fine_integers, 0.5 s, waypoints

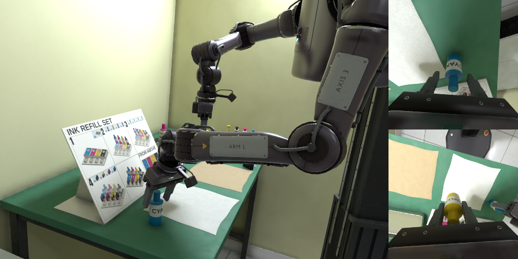R 378 -192 229, 0 0 -100, -5 100 0, 39. L 483 29 77, 26 -22 -94, 65 76 0, 65. Base. Camera 322 802 499, 8 -97 -25, -99 -11 9
37760,-19181,22943,-743,31362,57,3942,48303,2930,7676,9722,26370,-1681,6471,0,0,0

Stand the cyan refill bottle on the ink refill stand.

37756,-19201,22972,-744,31362,55,3357,48347,2985,5453,9702,26356,-1679,6471,-18,-15,-1
